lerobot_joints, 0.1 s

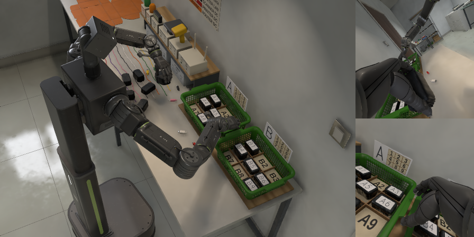R joints 44 71 -60 105 46 -34 60, 559 -309 957, 21 31 -93, 98 -12 18, 63, tips 13 2 105, 17 77 105, 3 77 106, -11 78 103, -23 77 91. L joints 75 54 -88 99 -43 53 111, 459 102 1013, -12 -37 -92, 0 93 -37, 80, tips 12 11 103, 17 -82 105, 3 -82 105, -10 -81 102, -23 -76 91. Torso joints 780. Base. Camera -399 -1187 2370, 41 55 -73, 81 -59 1
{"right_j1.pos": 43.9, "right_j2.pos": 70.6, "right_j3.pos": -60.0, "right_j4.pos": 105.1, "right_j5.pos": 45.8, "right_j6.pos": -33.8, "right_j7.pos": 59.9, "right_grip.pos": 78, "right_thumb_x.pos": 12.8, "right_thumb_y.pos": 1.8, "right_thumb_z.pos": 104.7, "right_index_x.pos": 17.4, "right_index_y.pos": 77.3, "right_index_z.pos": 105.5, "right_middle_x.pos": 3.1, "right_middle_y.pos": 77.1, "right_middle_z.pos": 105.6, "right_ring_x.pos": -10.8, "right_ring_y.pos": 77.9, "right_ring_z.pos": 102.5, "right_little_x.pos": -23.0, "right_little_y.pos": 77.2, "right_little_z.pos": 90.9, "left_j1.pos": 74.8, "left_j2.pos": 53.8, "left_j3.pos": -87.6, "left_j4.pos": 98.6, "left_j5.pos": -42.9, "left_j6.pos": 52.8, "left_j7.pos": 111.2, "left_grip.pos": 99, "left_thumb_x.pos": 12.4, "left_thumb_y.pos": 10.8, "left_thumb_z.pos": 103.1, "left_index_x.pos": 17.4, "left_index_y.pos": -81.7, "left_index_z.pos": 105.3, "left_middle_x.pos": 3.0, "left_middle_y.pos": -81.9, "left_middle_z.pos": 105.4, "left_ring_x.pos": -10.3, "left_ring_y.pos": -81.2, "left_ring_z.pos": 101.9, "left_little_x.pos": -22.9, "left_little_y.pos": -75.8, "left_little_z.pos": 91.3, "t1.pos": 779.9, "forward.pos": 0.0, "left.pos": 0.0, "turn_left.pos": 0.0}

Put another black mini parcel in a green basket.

{"right_j1.pos": 34.6, "right_j2.pos": 70.6, "right_j3.pos": -54.4, "right_j4.pos": 111.4, "right_j5.pos": 38.2, "right_j6.pos": -20.2, "right_j7.pos": 72.7, "right_grip.pos": 82, "right_thumb_x.pos": 12.8, "right_thumb_y.pos": 0.1, "right_thumb_z.pos": 104.6, "right_index_x.pos": 17.4, "right_index_y.pos": 78.7, "right_index_z.pos": 105.4, "right_middle_x.pos": 3.1, "right_middle_y.pos": 78.7, "right_middle_z.pos": 105.5, "right_ring_x.pos": -10.7, "right_ring_y.pos": 79.5, "right_ring_z.pos": 102.4, "right_little_x.pos": -23.1, "right_little_y.pos": 79.9, "right_little_z.pos": 89.6, "left_j1.pos": 69.9, "left_j2.pos": 56.5, "left_j3.pos": -80.6, "left_j4.pos": 100.6, "left_j5.pos": -28.5, "left_j6.pos": 47.5, "left_j7.pos": 113.1, "left_grip.pos": 80, "left_thumb_x.pos": 11.9, "left_thumb_y.pos": -10.7, "left_thumb_z.pos": 107.2, "left_index_x.pos": 16.9, "left_index_y.pos": -70.6, "left_index_z.pos": 106.4, "left_middle_x.pos": 3.3, "left_middle_y.pos": -72.6, "left_middle_z.pos": 105.5, "left_ring_x.pos": -10.3, "left_ring_y.pos": -77.8, "left_ring_z.pos": 101.9, "left_little_x.pos": -23.0, "left_little_y.pos": -75.8, "left_little_z.pos": 91.3, "t1.pos": 779.8, "forward.pos": -0.1, "left.pos": 0.1, "turn_left.pos": 0.0}
